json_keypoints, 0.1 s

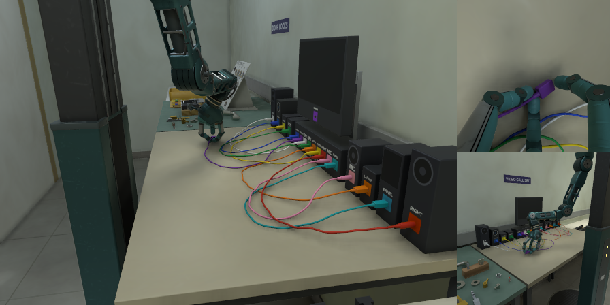R 163 412 868, 1 41 -91, 87 44 20, 24, tips 0 -10 152, 36 21 152, -8 4 152. Base. Camera 224 -851 1210, 0 95 -30, 100 -1 -3
{"arm": {"points": [161.7, 363.5, 977.5, 143.5, 402.7, 863.4, 182.0, 422.1, 872.4], "thumb": [0.0, -9.9, 152.2], "index": [36.5, 21.1, 152.4], "middle": [-7.7, 4.5, 151.9]}, "base": [0.0, 0.0, 0.000]}

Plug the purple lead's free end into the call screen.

{"arm": {"points": [161.4, 346.9, 968.3, 144.3, 403.0, 861.4, 182.6, 420.6, 873.5], "thumb": [0.0, -10.2, 152.4], "index": [36.6, 21.0, 152.4], "middle": [-7.7, 4.4, 152.9]}, "base": [-0.2, 0.0, 0.000]}
